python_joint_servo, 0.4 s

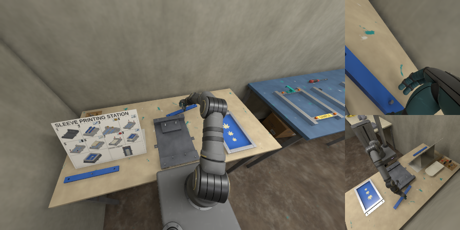R joints 22 58 11 74 31 20 -60, 636 -87 36, 0 0 -100, 97 26 0, 46, tips 13 10 105, 18 68 106, 4 69 105. Torso joints 588. Base. Camera 15 141 735, 62 -14 -77, -22 -98 0
arm.servo_j([0.389, 1.006, 0.199, 1.294, 0.536, 0.346, -1.046])
arm.gripper.move(0.046)
arm.move_thumb(0.013, 0.010, 0.105)
arm.move_index(0.018, 0.068, 0.106)
arm.move_middle(0.004, 0.069, 0.105)
torso.move(0.588)
base.move(0.000, 0.000, 0.000)

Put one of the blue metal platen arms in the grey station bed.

arm.servo_j([0.382, 1.007, 0.197, 1.302, 0.538, 0.331, -1.037])
arm.move_index(0.018, 0.069, 0.106)
arm.move_middle(0.003, 0.069, 0.105)
